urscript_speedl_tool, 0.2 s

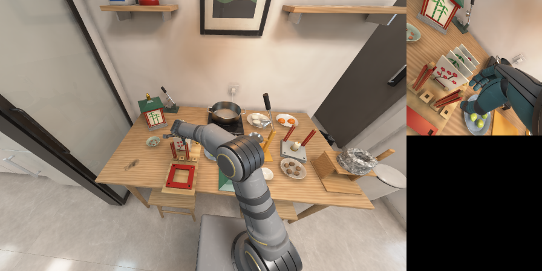R -99 570 514, 0 100 -1, 10 1 100, 33, tips 13 16 104, 20 62 105, 5 62 105. Base. Head 6 46. Camera 788, 0 72 70, 100 0 0

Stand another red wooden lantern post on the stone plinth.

speedl(in_tool([0.006, 0.018, 0.028, 0.00, 0.00, 0.00]), a=5)
rq_move(191)
set_thumb([0.000, 0.057, -0.012])
set_index([-0.007, -0.026, -0.005])
set_middle([0.000, -0.030, -0.007])
set_base([0.000, 0.000, 0.00])
set_head([0.00, 0.00])
